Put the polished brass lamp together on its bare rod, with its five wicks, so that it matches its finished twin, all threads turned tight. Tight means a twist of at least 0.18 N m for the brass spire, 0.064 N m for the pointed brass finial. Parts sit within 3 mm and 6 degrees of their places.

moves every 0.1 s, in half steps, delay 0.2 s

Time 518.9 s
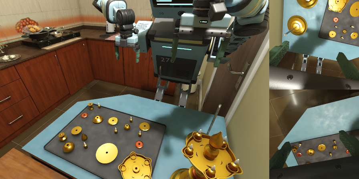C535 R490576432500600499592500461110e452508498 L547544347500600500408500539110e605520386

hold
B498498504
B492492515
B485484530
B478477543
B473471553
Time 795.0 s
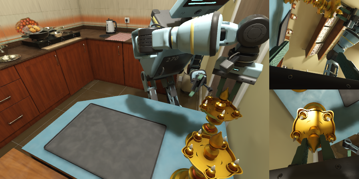C535 R578575344501600500427500568027e517537388 L590615421444479420524403508110e635643539

R499500498502536501500
R499500498501540502500
R499500498501566502500
R499500498501590502500
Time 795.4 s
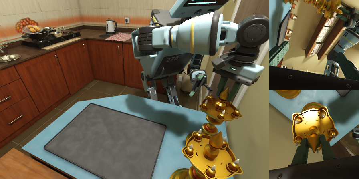C535 R578575343500600500452500588027e517536388 L590615421444479420524403508110e635643539

R499500498502576501500
R499500498502548501500
R499500498500530500500
R499500498500526500500
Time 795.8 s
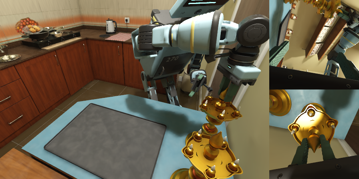C535 R578575343500600500499500600027e517535389 L590615421444479420524403508110e635643539

R499500498500526500500
R500500500500524500500
R500500500500516500500
hold
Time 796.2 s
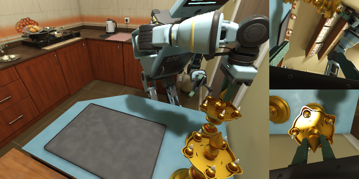C535 R578575343500600500520500598027e517535389 L590615421444479420524403508110e635643539

hold
R500500500500500500512
hold
hold
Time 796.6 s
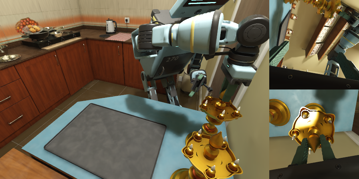C535 R578575343500600500524500597027e517535389 L590615421444479420524403508110e635643539

hold
R500500500500494500500
R500500500500458500500
R500500500500418500500
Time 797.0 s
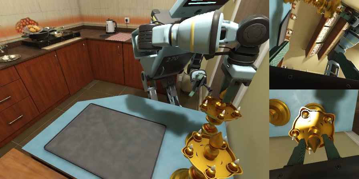C535 R578575343500600500524500597039e517535389 L590615421444479420524403508110e635643539

R500500500499396498500
R500500500499392498500
R500500500499390498500
R500502500498390499500e500498500
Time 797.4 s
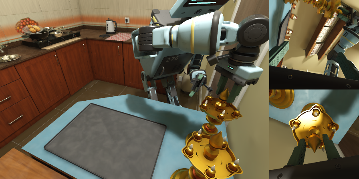C535 R578575343501600501465500594039e517536388 L590615421444479420524403508110e635643539

R499500498498390499500
R500498500498390499500
R500500500500392500500
R499500498500392500500
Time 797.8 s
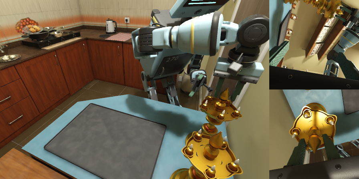C535 R578575343500600501408500538039e517537388 L590615421444479420524403508110e635643539

R500500500499390498500
R500500500498390499500
R498500501498390499500
R500500500499390498500
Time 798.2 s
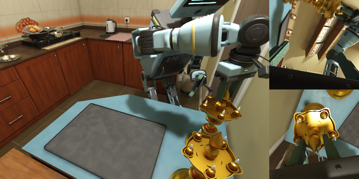C535 R578575343500600501409500459039e518539388 L590615421444479420524403508110e635643539

R500500500499390498500
R500500500500390500500
R500500500500392500500
R500502500499392498500
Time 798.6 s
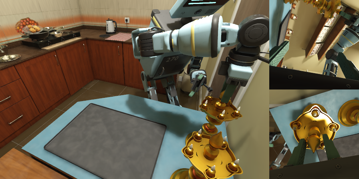C535 R578575343499600501477500403039e518540387 L590615421444479420524403508110e635643539

R500500500499392498500e496500501
R499500498498390499500
R502500499498390499500
R500500500499392498500
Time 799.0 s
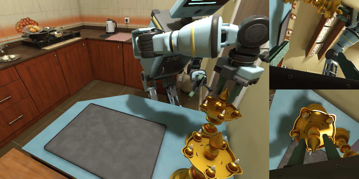C535 R578575343499600500555500417039e518541387 L590615421444479420524403508110e635643539

R500500500500392500500
R500500500500390500500
R500500500500390500500
R500500500499390498500
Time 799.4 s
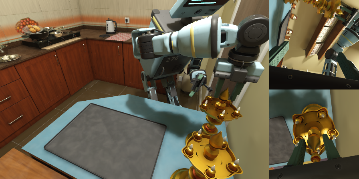C535 R578575343500600500599500483039e518542387 L590615421444479420524403508110e635643539

R500500500499390498500e498498501
R500500500498396499500
R500500500498432501500
R500502500500474500500
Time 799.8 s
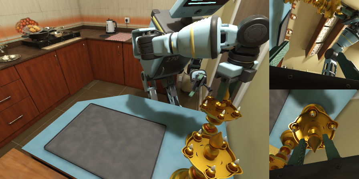C535 R578575343500600500586500551039e518543386 L590615421444479420524403508110e635643539

hold
R500500500500500500500
R500500500500500500461
hold
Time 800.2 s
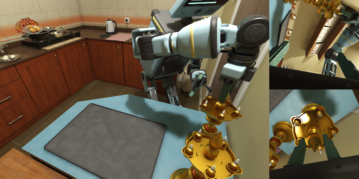C535 R578576343500600500574500568039e518543386 L590615421444479420524403508110e635642539

hold
hold
R498500501500506500500
R498500501501542502500
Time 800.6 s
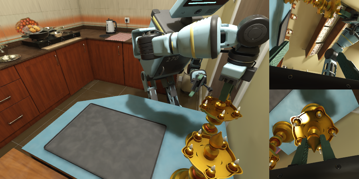C535 R579576343501600500573500568028e518543386 L590615421444479420524403508110e635642539

R498500501501584502500
R498500501501606502500
R500500500501612502500
R500500500502612501500
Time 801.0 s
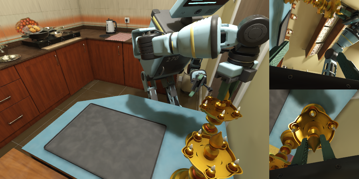C535 R578576343500600500594500533027e518542386 L590615421444479420524403508110e635642539

R500500500501608502500
R500500500501584502500
R500500500500554500500
R500500500500540500500
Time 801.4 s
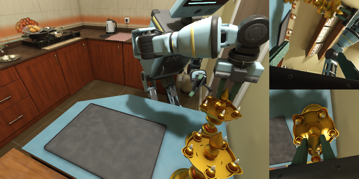C535 R578576343499600500589500455027e518542387 L590615421444479420524403508110e635642539

R500500500500538500500
R500500500500538500500e499490502
R502500499500540500500
R502500499501564502500
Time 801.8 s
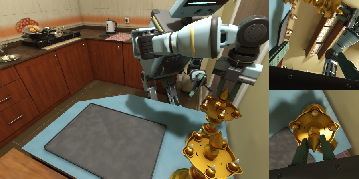C535 R578576343500600500571500429027e518542387 L590615421444479420524403508110e635642539

R502500499502588501500
R502500499502580499500
R502500499500554500500
R502500499500540500500
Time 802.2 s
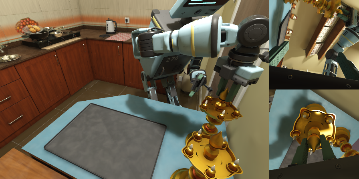C535 R578576343500600500522501402027e518540387 L590615421444479420524403508110e635643539

R502500499500538500500
R502500499500536500500
R501500498501540502500
R501500498501564502500
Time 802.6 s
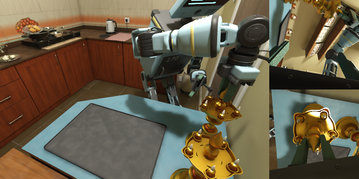C535 R578576343500600500496500400027e518540387 L590615421444479420524403508110e635643539

R501500498500590500500
R501500498500580500500
R501500498500554500500
R501500498500540500500
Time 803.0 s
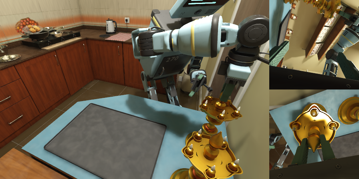C535 R578576344499600501447500415027e518540387 L590615421444479420524403508110e635643539

R501500498500538500500
R501500498500538500500
R501500498500540500500
R501500498500564500500
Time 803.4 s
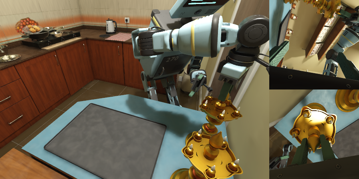C535 R578576344499600501423500436027e518540387 L590615421444479420524403508110e635643539

R501500498500592500500
R501500498500608500500e499488502
R501500498501612502500
R501500498501612502500
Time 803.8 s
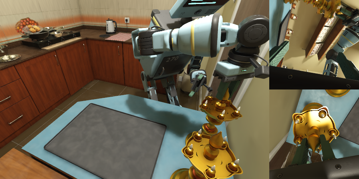C535 R578576344500600501401500485027e518539387 L590615421444479420524403508110e635643539

R499500498501610502500
R499500498501612502500
R499500498501612502500
R499500498501612502500
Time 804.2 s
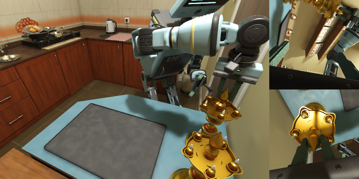C535 R578576344500600501422500563027e517537388 L590615421444479420524403508110e635643539

R499500498502610501500
R499500498502600501500
R499500498501584502500
R499500498501552502500
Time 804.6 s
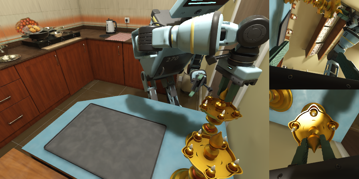C535 R578576343501600500493500600027e517536388 L590615421444479420524403508110e635643539

R500500500500520500500
hold
hold
R500500500500500500512
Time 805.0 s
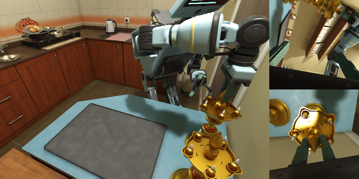C535 R578576343500600500524500597027e517535389 L590615421444479420524403508110e635643539

hold
hold
hold
R500500500500494500500
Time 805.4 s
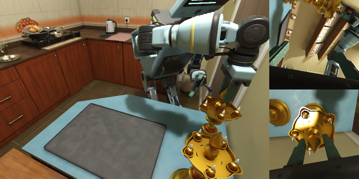C535 R578576343500600500524500597039e517535389 L590615421444479420524403508110e635643539

R500500500500460500500
R500500500500418500500e504502499
R500500500499396498500
R500500500499390498500
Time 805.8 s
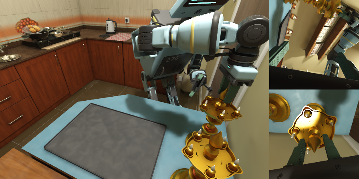C535 R578576343500600500504500600039e517536388 L590615421444479420524403508110e635643539

R498500501499390498500
R500500500499390498500
R499500498498390499500
R500500500498390499500
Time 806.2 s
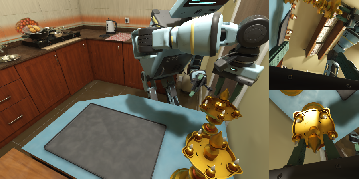C535 R578576343500600501423500564039e517538388 L590615421444479420524403508110e635643539

R500500500498392501500e504502499
R500500500500392500500
R500500500499390498500
R500502500499390498500
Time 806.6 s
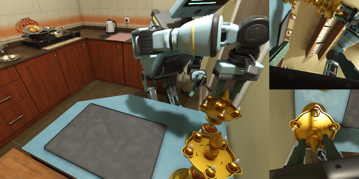C535 R578576343499600501401500489039e518539388 L590615421444479420524403508110e635643539

R498500501498392499500
R500500500498390499500
R500500500499390498500e500498500
R500500500500390500500
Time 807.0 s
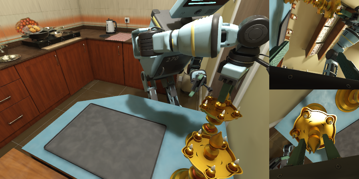C535 R578576343500600500432500426039e518540387 L590615421444479420524403508110e635643539

R500498500500390500500
R500500500499390498500
R499500498499392498500
R499502498499392498500
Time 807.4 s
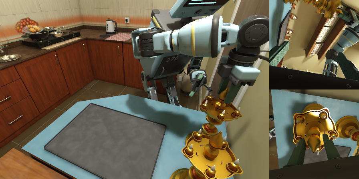C535 R578576343499600501508501400039e518540387 L590615421444479420524403508110e635643539

R502500499499390498500
R500500500498390499500
R500500500498390499500
R500500500500390500500
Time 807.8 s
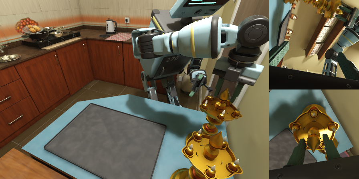C535 R578576343500600500584500445039e518542387 L590615421444479420524403508110e635643539

R500500500500392500500e499498502
R500500500500390500500
R500500500499390498500
R501500502499394498500
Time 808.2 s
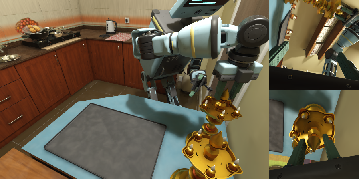C535 R578576343500600500599500513039e518542387 L590615421444479420524403508110e635643539

R500500500498432501500
R500500500498474501500
R500500500500496500500
hold
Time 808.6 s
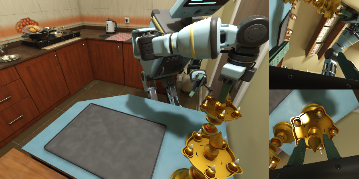C535 R578576343500600500574500567039e518543386 L590615421444479420524403508110e635643539

R500500500500500500461
hold
hold
hold
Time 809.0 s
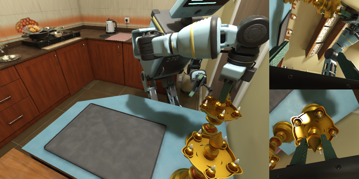C535 R578576343500600500573500568028e518543386 L590615421444479420524403508110e635643539

R499500498500506500500
R499500498500542500500
R499500498500584500500
R499500498501608502500
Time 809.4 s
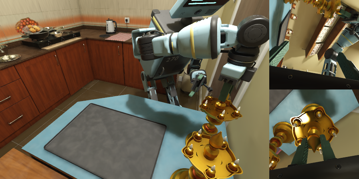C535 R578576343500600500577500564028e518543386 L590615421444479420524403508110e635643539

R500500500502612501500
R500500500501612502500
R500500500501612502500e501492502
R500500500501612502500
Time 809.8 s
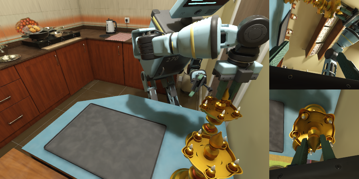C535 R578576343500600500598500482028e518543386 L590615421444479420524403508110e635643539

R500500500501612502500
R500500500501612502500
R500500500501612502500
R500500500502612501500
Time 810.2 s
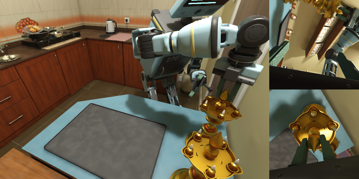C535 R578576343499600500553500415028e518541387 L590615421444479420524403508110e635643539

R502500499502612499500e501492502
R502500499501612502500
R501500498501612502500
R501500498502612499500
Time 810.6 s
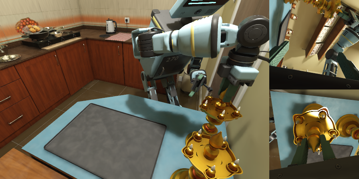C535 R578576343499600500483500402028e518541387 L590615421444479420524403508110e635643539

R501500498500608500500
R501500498500584500500
R501500498500554500500
R501500498500540500500
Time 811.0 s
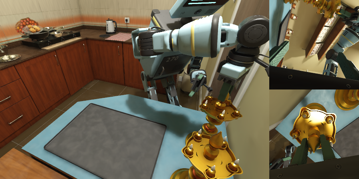C535 R578576344499600501417500444028e518540387 L590615421444479420524403508110e635643539

R501500498500538500500
R499500498500536500500
R499500498500540500500
R501500498501564502500e503490503
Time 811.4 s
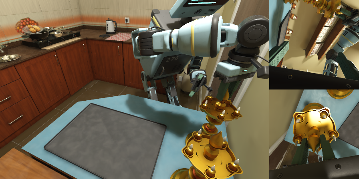C535 R578576344500600501404500472028e518539387 L590615421444479420524403508110e635643539

R501500498501590502500
R501500498500580500500
R499500498500556500500
R499500498501540502500
